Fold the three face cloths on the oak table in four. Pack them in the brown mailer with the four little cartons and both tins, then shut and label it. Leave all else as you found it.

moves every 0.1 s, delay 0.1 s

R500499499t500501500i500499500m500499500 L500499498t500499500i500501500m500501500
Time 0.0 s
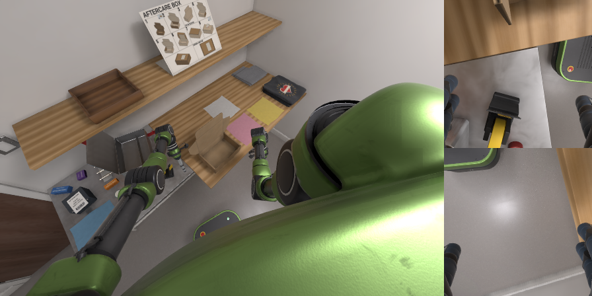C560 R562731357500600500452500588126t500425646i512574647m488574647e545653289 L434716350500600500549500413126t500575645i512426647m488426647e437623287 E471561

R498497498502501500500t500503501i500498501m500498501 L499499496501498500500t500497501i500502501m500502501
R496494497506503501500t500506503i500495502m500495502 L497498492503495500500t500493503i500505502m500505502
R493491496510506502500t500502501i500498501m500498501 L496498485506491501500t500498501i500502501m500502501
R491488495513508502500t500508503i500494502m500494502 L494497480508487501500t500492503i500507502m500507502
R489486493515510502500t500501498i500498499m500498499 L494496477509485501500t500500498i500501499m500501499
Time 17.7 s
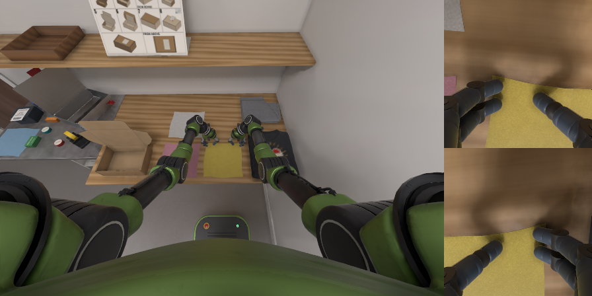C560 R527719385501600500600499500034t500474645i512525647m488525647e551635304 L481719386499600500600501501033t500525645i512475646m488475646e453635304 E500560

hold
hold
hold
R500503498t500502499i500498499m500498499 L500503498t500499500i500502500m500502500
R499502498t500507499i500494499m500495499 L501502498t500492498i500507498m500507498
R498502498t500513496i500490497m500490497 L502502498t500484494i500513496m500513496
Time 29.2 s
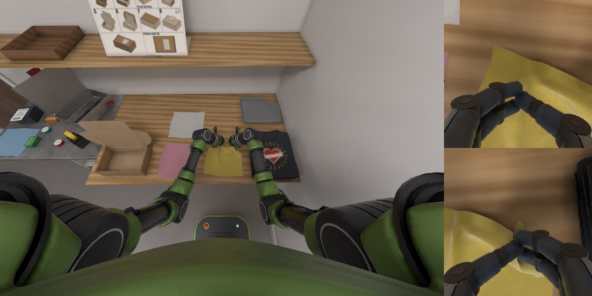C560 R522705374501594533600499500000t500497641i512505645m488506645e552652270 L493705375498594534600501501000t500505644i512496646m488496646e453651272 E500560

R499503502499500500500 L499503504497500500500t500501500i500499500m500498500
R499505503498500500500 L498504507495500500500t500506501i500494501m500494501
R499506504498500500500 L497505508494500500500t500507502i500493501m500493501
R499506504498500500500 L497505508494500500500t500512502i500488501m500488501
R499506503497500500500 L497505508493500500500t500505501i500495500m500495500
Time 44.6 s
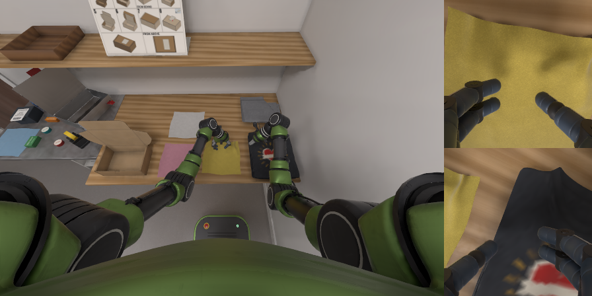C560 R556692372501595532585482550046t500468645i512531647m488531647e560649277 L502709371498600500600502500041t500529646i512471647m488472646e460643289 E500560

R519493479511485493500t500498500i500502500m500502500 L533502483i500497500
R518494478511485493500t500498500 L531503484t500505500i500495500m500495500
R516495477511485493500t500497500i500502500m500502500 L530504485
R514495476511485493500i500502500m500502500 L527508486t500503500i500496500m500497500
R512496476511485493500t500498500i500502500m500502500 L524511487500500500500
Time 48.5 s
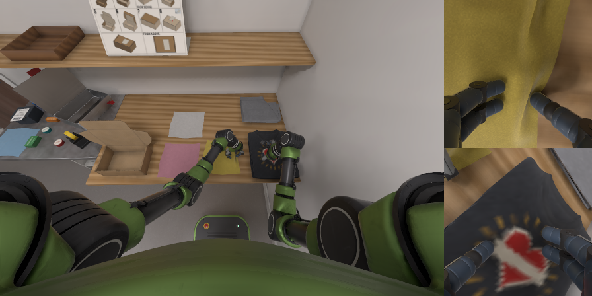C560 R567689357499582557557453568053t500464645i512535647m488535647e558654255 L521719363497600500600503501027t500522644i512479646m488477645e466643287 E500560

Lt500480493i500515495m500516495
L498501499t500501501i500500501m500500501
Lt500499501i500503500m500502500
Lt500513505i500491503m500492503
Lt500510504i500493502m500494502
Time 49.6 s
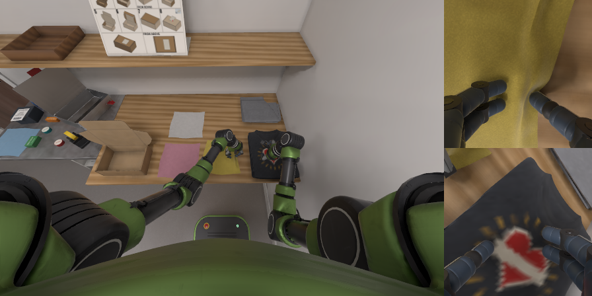C560 R567689357500582557557453568053t500464645i512535647m488535647e558654255 L520719363497600500600503501026t500522645i512479647m488479647e466643287 E500560

hold
L499503498t500502501i500501500m500501500
L498503498t500496499i500504499m500504499
Lt500497500i500504500m500503500
L497503498t500495499i500503499m500503499
Lt500489496i500508497m500508497
L496503498t500496500i500504500m500504500
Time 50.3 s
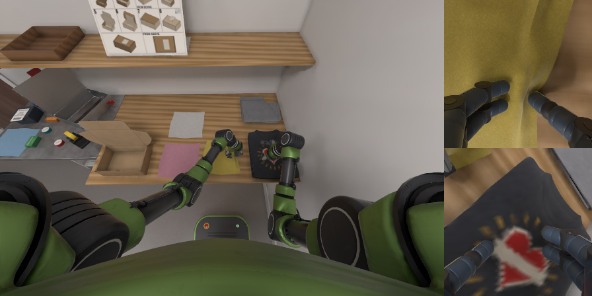C560 R567689357499582557557453568053t500464645i512535647m488535647e558654255 L520719363497600500600503501019t500519645i512483646m488482646e466643287 E500560

L497502499500500501500
L497501499t500501503i500501502m500501502
Lt500500502i500503501m500503501
L497502499500500501500t500498501i500504500m500504500
L496502499t500497501i500505500m500505500
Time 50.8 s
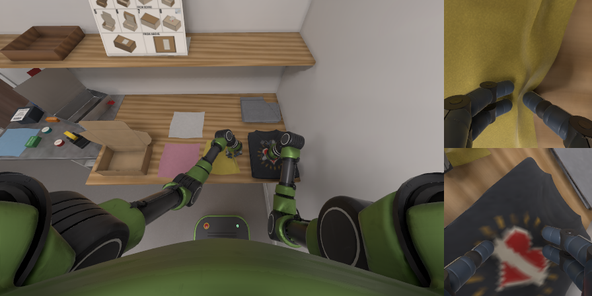C560 R567689357499582557557453568053t500464645i512535647m488535647e558654255 L519719363497600500600503500008t500513645i512489647m488488647e466643287 E500560

Lt500497501i500505500m500505500
Lt500497501i500505500m500504500
L497503498t500497501i500505500m500505500
Lt500496501i500505500m500505500
L498503498t500498500i500505500m500505500
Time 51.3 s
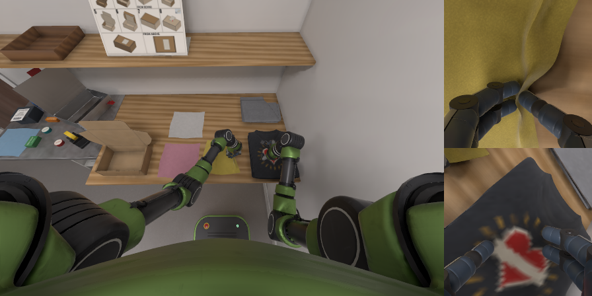C560 R567689357499582557557453568053t500464645i512535647m488535647e558654255 L519719363496600500600504500000t500509645i512494647m488493647e466643287 E500560

Lt500501500i500506500m500506500
Lt500492497i500507497m500507497
Lt500483492i500513493m500513493
Lt500474486i500519489m500519489
Lt500475486
hold
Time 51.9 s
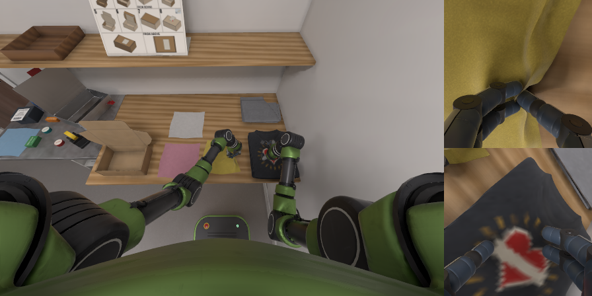C560 R567689357499582557557453568053t500464645i512535647m488535647e558654255 L519719363496600500600504501000t500507645i512496647m488497646e466643287 E500560

hold
L499502499
L499500499
L499499499
L499497499
L500496499
L499494499
L498490499500500498500
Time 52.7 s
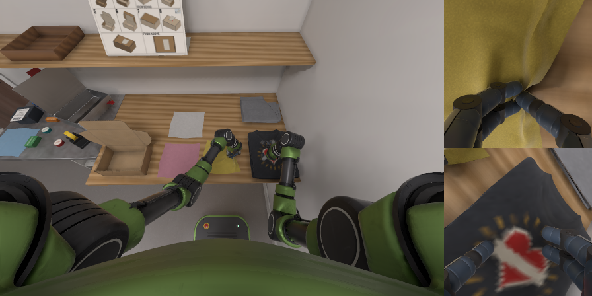C560 R567689357499582557557453568053t500464645i512535647m488535647e558654255 L519718362496600500600504501000t500506645i512496647m488497646e466643286 E500560

L496485499500500496500
L493481499500500494500
L490478499500500493500
L486476499500500491500
L483475499500500489500
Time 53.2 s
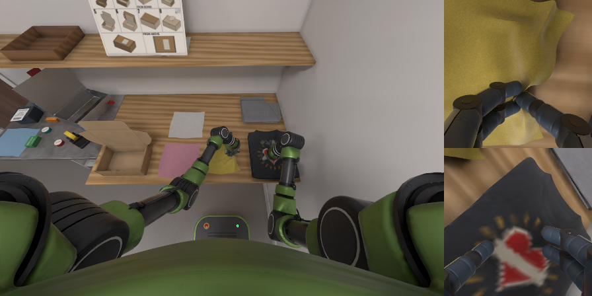C560 R567689357499582557557453568053t500464645i512535647m488535647e558654255 L516710362505600500600495500000t500506645i512496647m488497646e461646283 E500560

L479476499500500489500
L477477499500500489500
L482485499
L490492499500500496500
hold
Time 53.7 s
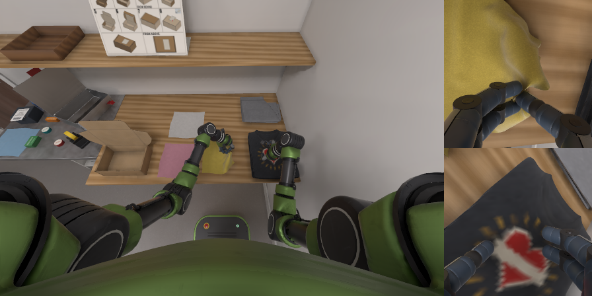C560 R567689357499582557557453568053t500464645i512535647m488535647e558654255 L509702362518598500598482500000t500506645i512496647m488497646e456648279 E500560

R500499499
hold
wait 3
L499500500
hold
hold
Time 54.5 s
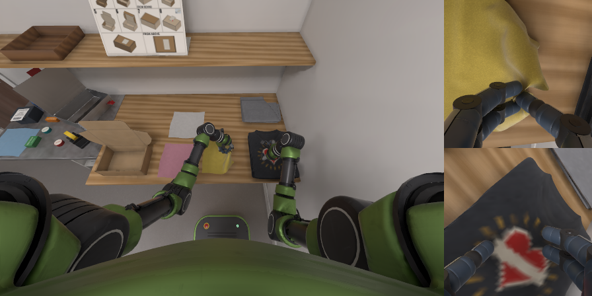C560 R567689357500582557557453568053t500464645i512535647m488535647e558654255 L508702362518598500598482500000t500506645i512496647m488497646e456648279 E500560

hold
L505501499500500501500
L512504499500500503500
L518508499500500505500
L522511499500500506500
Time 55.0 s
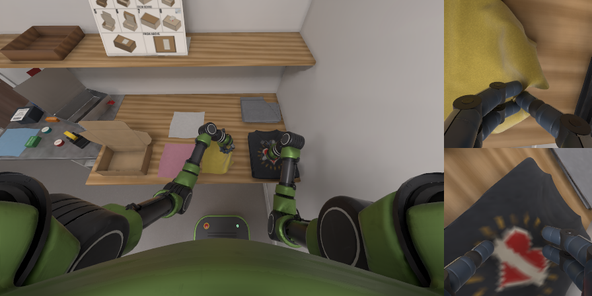C560 R567689357500582557557453568053t500464645i512535647m488535647e558654255 L512703363515599500599485500000t500506645i512496647m488497646e458647281 E500560

L523513499500500507500
L524515499500500507500
L522517499500500507500
L520518499501500507500
L518520499501500506500
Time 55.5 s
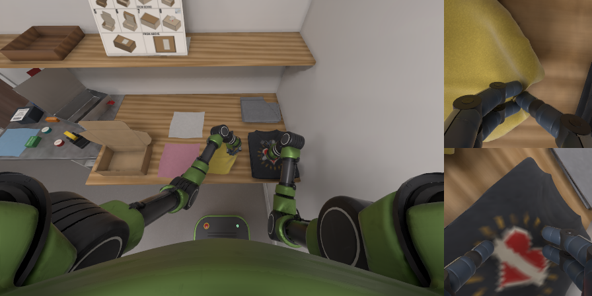C560 R567689357500582557557453568053t500464645i512535647m488535647e558654255 L521710363504600500600496501000t500506645i512496647m488497646e464644285 E500560

L517521499500500505500
L513518499500500504500
L509514499500500503500
L505508499
hold
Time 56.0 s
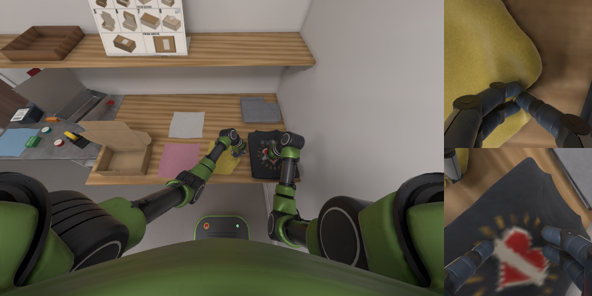C560 R567689357499582557557453568053t500464645i512535647m488535647e558654255 L526718363498600499600502500000t500506645i512496647m488497646e469641289 E500560

hold
hold
L499499499t500478487
Lt500483491i500514493m500512493
L499498499t500499497i500499497m500498498
L499496499t500503500i500496499m500495500
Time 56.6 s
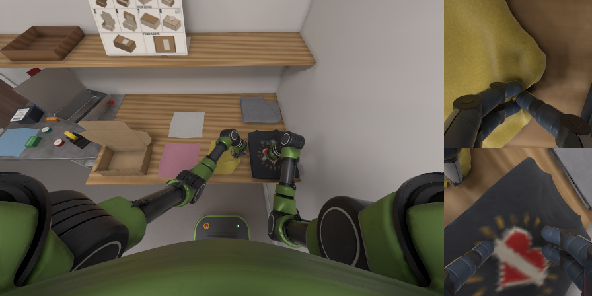C560 R567689357499582557557453568053t500464645i512535647m488535647e558654255 L527718363498600500600502500000t500506645i512496647m488497646e470641289 E500560

L499494499t500513501i500486500m500485501
L499490499t500509502i500491501m500490501
L497483497t500513502i500486501m500486501
L494474494501500500500t500504500i500496500m500496500
L484466489505505499500t500508500i500492500m500492500
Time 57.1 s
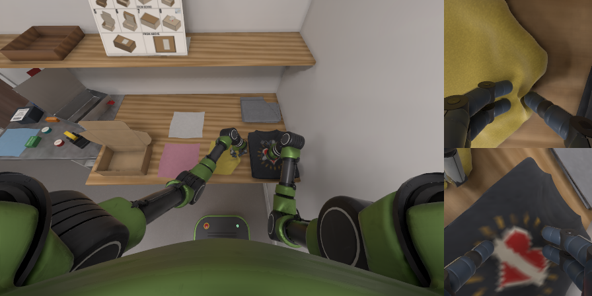C560 R567689357499582557557453568053t500464645i512535647m488535647e558654255 L526714362498600500600502500019t500519646i512483647m488482647e468642287 E500560

R499499499 L475463486509509499500
L477473487508508499500i500495500
L486485492
hold
hold
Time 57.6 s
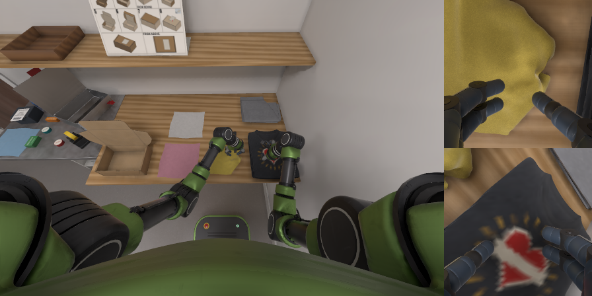C560 R567689357499582557557453568053t500464645i512535647m488535647e558654255 L520703359500600509600501492031t500525646i512477647m488476647e462648278 E500560

L500500500
hold
hold
R499497498 L499497499
R499492499e500493501 L499492499e501492501
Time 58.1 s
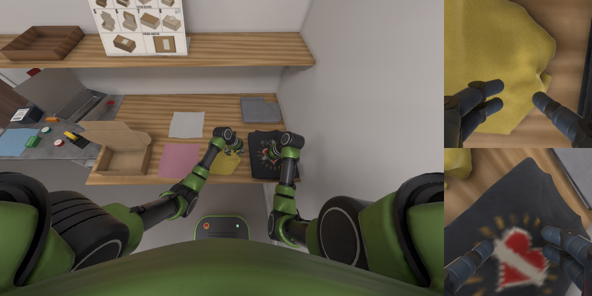C560 R567689357499582557557453568053t500464645i512535647m488535647e558654255 L519703359500600509600501492031t500525646i512476647m488476647e462648278 E500560

R499484499e500484501 L500484499e501484501
R500475500e500477501 L500476499e501476501
R500469499e500474502 L500469499e501474501
R499468499e500474502 L499468499e500474501
R499471499e500474501 L499471499e500474501
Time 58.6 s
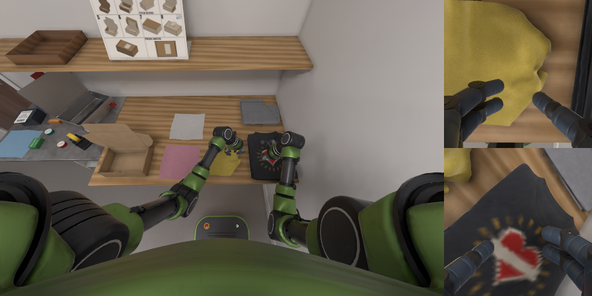C560 R567688357499582557557453568053t500464645i512535647m488535647e558653255 L519701359500600509600501492031t500525646i512476647m488476647e462647278 E500560

R499473499e500474501 L499473499e500474501
R499474499e500474501 L499475499e500474501
R499474499e500474501 L499474499e500474501
R499473499e500474501 L499474499e500474501
R499474499e500474501 L499474499e501474501
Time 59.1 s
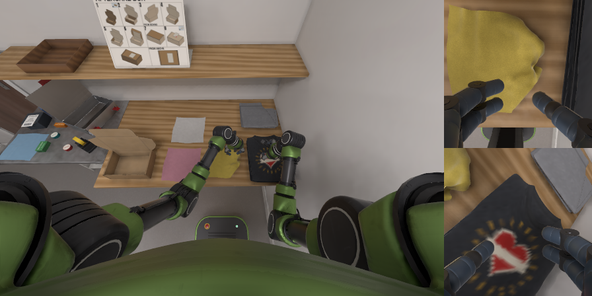C560 R567687357500582557557453568053t500464645i512535647m488535647e558654255 L519701359500600509600501492031t500525646i512476647m488476647e462648278 E500560

R500478499e500474500 L500477499e501474501
R500485499e500479499 L500485499e501478501
hold
hold
R499499499
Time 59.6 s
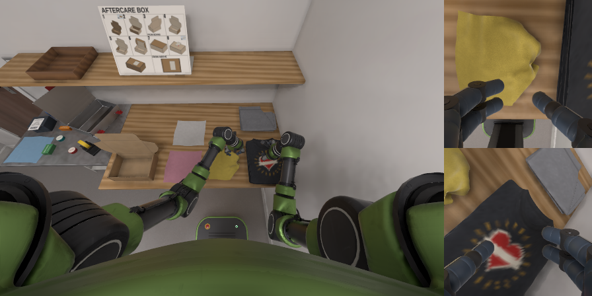C560 R567689357499582557557453568053t500464645i512535647m488535647e558654255 L520703359500600509600501492031t500525646i512476647m488476647e462648278 E500560

L499498499
hold
hold
B504500500
B514499501
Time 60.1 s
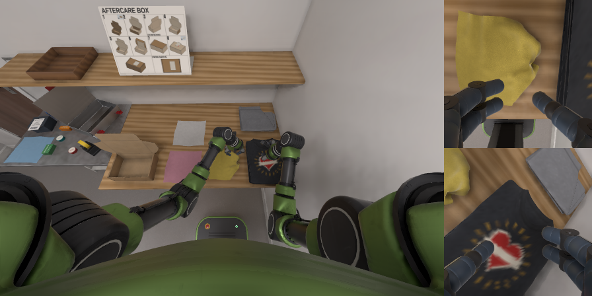C560 R567689357499582557557453568053t500464645i512535647m488535647e558654255 L519703359500600509600501492031t500525646i512476647m488476647e462648278 E500560

B526499502
B534498503
B536498503
B531499503
B518500502
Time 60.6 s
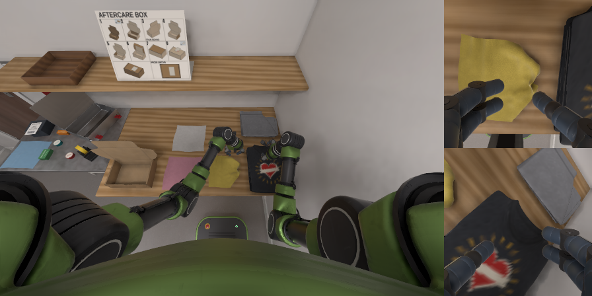C560 R567689357499582557557453568053t500464645i512535647m488535647e558654252 L519703358500600508600501492031t500525646i512476647m488476647e462648276 E500560

hold
hold
hold
hold
hold
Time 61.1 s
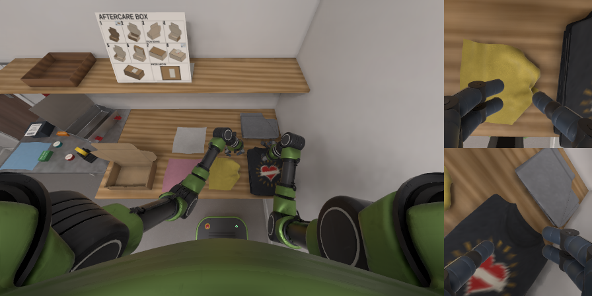C560 R567688357500582558557453567053t500464645i512535647m488535647e558655256 L520702359500600509600501492031t500525646i512476647m488476647e462648280 E500560

hold
hold
hold
hold
hold
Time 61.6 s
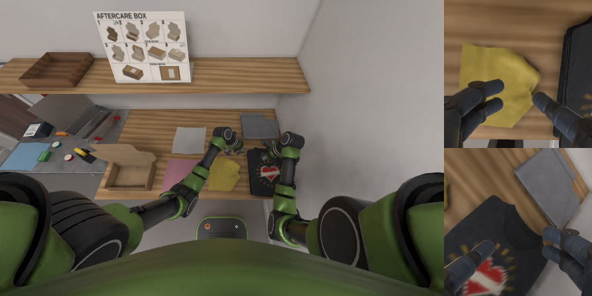C560 R567689356499582557557453568053t500464645i512535647m488535647e558654254 L519703358500600508600501492031t500525646i512476647m488476647e462648277 E500560

hold
hold
R498504498500499499500t500501500i500499500m500499500 L494503496501504501500
R497508493500497498500t500503500i500497500m500497500 L487505489503508502500t500499500m500501500
R495512488500496497500t500504500 L479507480505512503500i500501500
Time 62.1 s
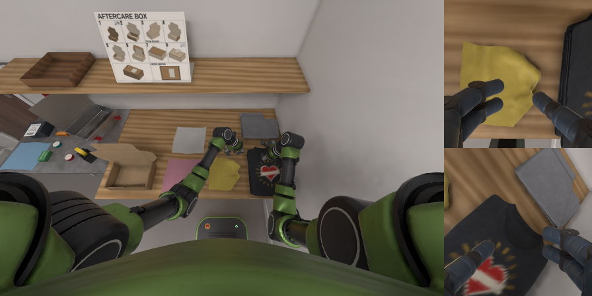C560 R567690356500582557556453568053t500465645i512535647m488535647e558654254 L518703358499600509599502490031t500525646i512476647m488476647e462648277 E500560

R493514485500495496500t500503500i500497500m500497500 L474508475506515503500i500501500
R492516484500495496500t500505499i500496499m500496499 L471509474506517504500t500496499i500503499m500503499
R492517484500494495500t500510498i500492499m500492499 L471511475506518504500t500498500i500502500m500502500
R492518485500494496500t500502500i500499500m500499500 L471511477506518504500t500496499i500502499m500503499
R491518485500494496500t500506499i500495499m500495499 L472512478506518505500t500499500i500502500m500501500
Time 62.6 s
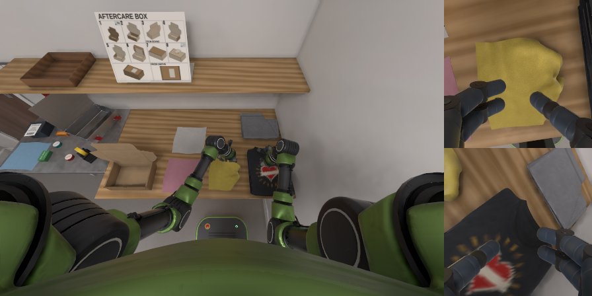C560 R564697351500582557548450572038t500473644i512528646m488528646e557655249 L507707349498598519594509467026t500522645i512478646m488479646e456652267 E500560

R491517485500494496500t500499501i500499501m500499501 L472511478506518505500t500497500m500502500
R490516484500494495500t500503500i500497500m500497500 L472511478506518505500t500500501i500502501
R490514484500494495500t500500501m500499501 L472511479506518504500t500497499i500501500m500502500
R490514484500494495500t500504499i500497499m500497499 L472511480506518504500t500500501i500502500
R489514485500494496500t500511497i500492498m500492498 L473511482506518504500t500497499
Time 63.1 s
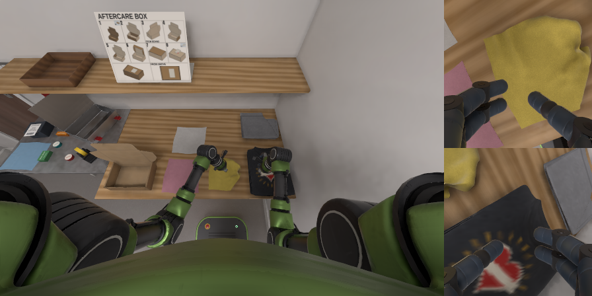C560 R560705344500582557536447577033t500475645i512525646m488525646e555655240 L494713339498595530579519442021t500519645i512481646m488481646e448655253 E500560

R489514485500494496500t500503500i500496500m500496500 L474511483506518505500t500500501i500502500m500501500
R489513485499494496500i500500501m500500501 L474510484506517505500t500497499i500502500m500502500
R489513484499494496500t500503500i500497500m500496500 L474511485506517506500t500500501
R488513484498493496500t500499501i500501501m500500501 L474511486505517507500t500497499
R487512484498493496500t500505499i500496499m500495499 L475511486504517508500t500500501i500501500m500502500
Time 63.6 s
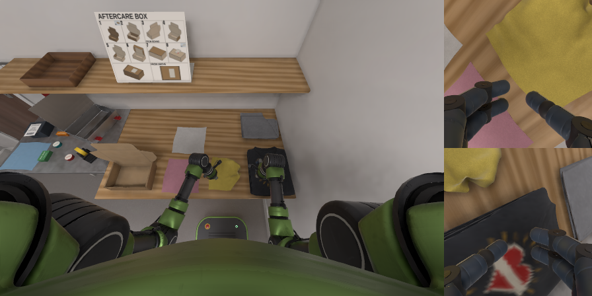C560 R555710338500583556527446580023t500481644i512521646m488520646e556654235 L484717333500593538562530427018t500518645i512483646m488483646e445655244 E500560

R486512485498493496500t500499502i500499501m500498501 L475510487504517509500t500497499i500502500
R486511485498494496500t500503499i500497499m500497499 L476510487504517509500t500499500
R485511485498494496500t500509497i500493498m500493498 L476510488504517509500t500497499m500501500
R485511484498494496500t500502500i500496500m500497500 L476511488503517509500t500500501i500502500m500502500
R484511484498493496500i500498501 L476510489503517509500t500498500
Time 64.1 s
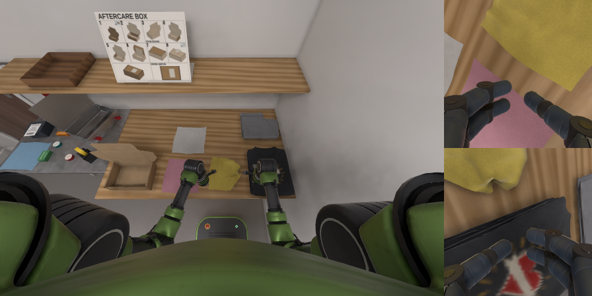C560 R549716332500585553515447584012t500486643i512516645m488515645e557654231 L473722328499590543536541416013t500515645i512485646m488484646e443654237 E500560

R484510484498493496500t500499501i500500501m500500501 L477510490504517509500t500500501
R483510485498494496500t500509497i500494498m500493498 L477510491504517509500t500497499i500502500m500501500
R484509485498494496500t500500501i500499500m500499500 L478510492504517508500t500499500
R486507487498495497500t500503499i500497499m500497499 L481509493503514507500t500497499m500501500
R489505489499496498500t500496503i500500502m500502502 L485506495502511506500t500501500
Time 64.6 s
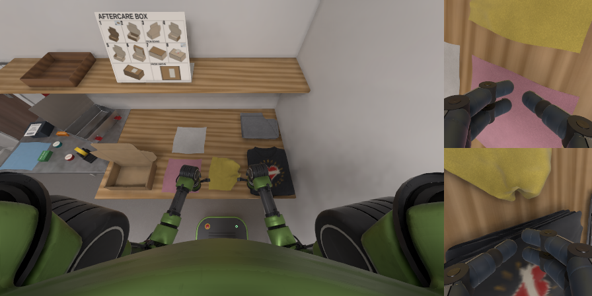C560 R542721326501586551504449586006t500489644i512513645m488512645e560653229 L463727325500587548508548413009t500513645i512487646m488486646e442654231 E500560

R493503493499497499500t500501500i500499500m500499500 L491504496
Rt500506498i500496499m500495499
Rt500499500i500500501m500501500
Rt500497501i500501501m500502501
hold
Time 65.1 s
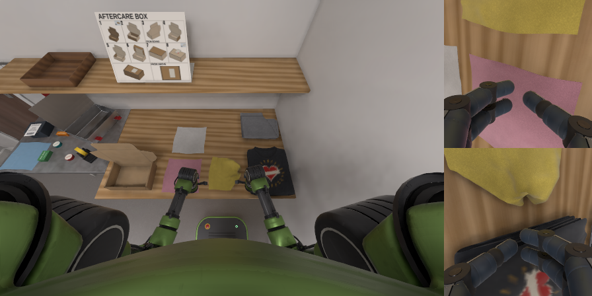C560 R540722324500587550500450587004t500490644i512511646m488511646e561653228 L460728324500587549500549413010t500514645i512487646m488487646e442653229 E500560

hold
hold
L501499500
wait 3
R502499499t500498500i500502500m500502500 L503500502t500502500i500498500m500498500
R503499498t500495500i500505500m500504500 L506500505498500500500t500505500i500494500m500495500
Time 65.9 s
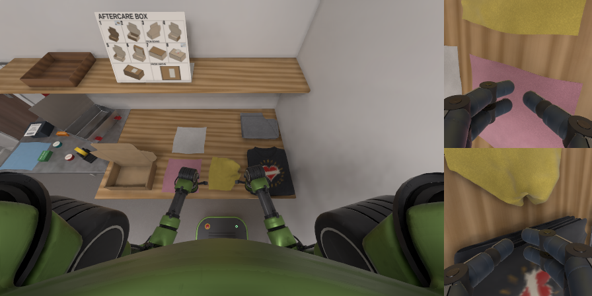C560 R540722324500587550500450587009t500486645i512513647m488513647e561653228 L460728324500587549500549413010t500514645i512487646m488487646e442653229 E500560

R505498497m500504500 L509500508496500500500t500505500
R506498497t500496500i500504500m500504500 L511501509495500500500t500504500m500496500
R507498497t500496500i500504500m500505500 L513501510494500500500t500505500i500495500m500494500
R507498497501500500500t500496500i500504500 L513502511494500500500t500505500i500495500
R507498496t500495500i500505500m500505500 L513502511494500500500t500507500i500493500m500493500
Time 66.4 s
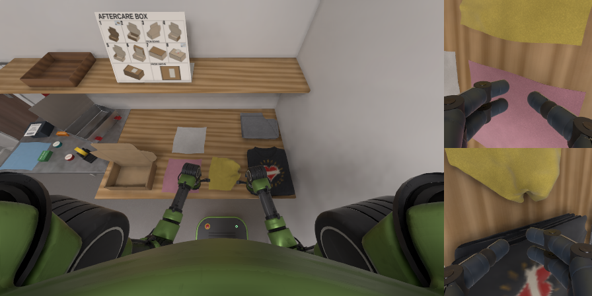C560 R542721323500587550500450587021t500480645i512519647m488519647e560653226 L465729328500590544500544410023t500521645i512480646m488480646e444655238 E500560

R507498496i500504500m500504500 L513503510494500500500t500504500i500495500
R507498496t500495500i500505500m500505500 L513503510494500500500t500507500i500493500m500493500
R507498497i500504500m500504500 L512503510494501500500t500504500
R507498497t500495500i500506500m500506500 L512503510494501500500t500507500i500493500m500493500
R507498497i500504500m500504500 L512504509494500500500t500504500i500496500m500496500
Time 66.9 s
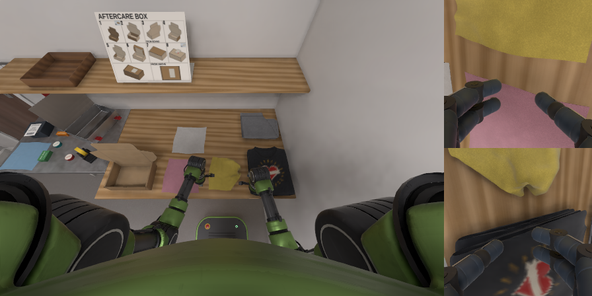C560 R545720322500586550500450586033t500474645i512524647m488524647e560652225 L470730332500593536500536407039t500529645i512472646m488472646e446655247 E500560

R507497496t500494500i500506500m500506500 L512504509494500500500t500507500i500493500m500493500
R507497496501500500500t500496500i500504500m500504500 L512504509494500500500t500504500i500496500m500496500
R507498496t500494500i500506500m500506500 L512504509494500500500t500508500i500492500m500492500
R507498496i500504500m500504500 L512505508494500499500t500504500i500496500m500496500
R507498496t500494500i500506500m500506500 L511505508494500499500t500508500i500492500m500492500
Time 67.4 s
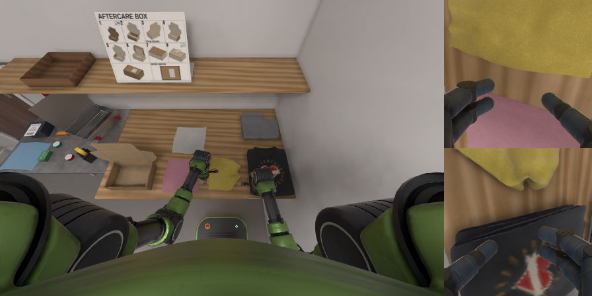C560 R548720320500586551500449586047t500468645i512531647m488531647e559652222 L475732336499596528499528404054t500536645i512465646m488465646e449654258 E500560

R507497496t500496500i500504500m500504500 L511505508494500500500t500504500i500496500m500496500
R507498496t500494500i500506500m500506500 L511505508494500500500t500507500i500493500m500493500
R507498496t500496500i500504500m500504500 L511506508494500500500t500503500i500496500m500496500
R507498496501500499500t500494500i500506500m500506500 L510506508494500500500t500507500i500493500m500493500
R507498496t500497500i500504500m500504500 L510507508494500500500t500503500i500496500m500497500
